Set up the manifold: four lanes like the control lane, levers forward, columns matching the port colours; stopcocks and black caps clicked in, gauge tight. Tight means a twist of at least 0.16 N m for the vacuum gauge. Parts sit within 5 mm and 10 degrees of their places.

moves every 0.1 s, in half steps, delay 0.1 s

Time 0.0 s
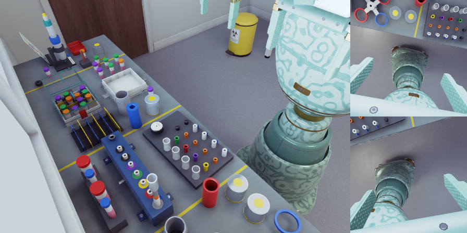C547 R528583422501600500444501583110e511549490 L553565340500600500444500583110e617520309

hold
B501498501
B505494504
B511489507
L496500501 B516484510
B520480513
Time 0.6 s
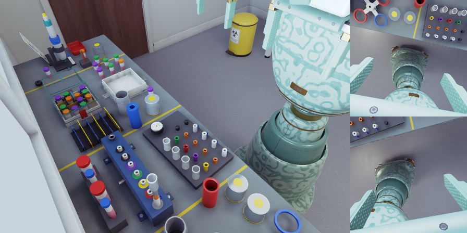C547 R522583421500600500442501581110e503549489 L548565340500600500442500581110e613520310

R499500501 B522478515
B523477515
B523476515
B522477515
B519480513
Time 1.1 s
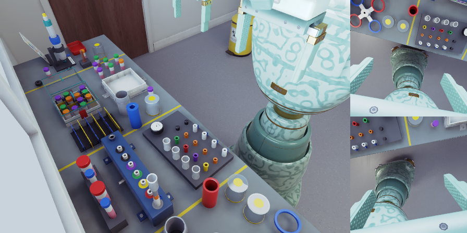C547 R505583418501600500437501578110e483549485 L536565339500600500437500578110e602520312

B516484510
B511489507
B506495504
hold
hold
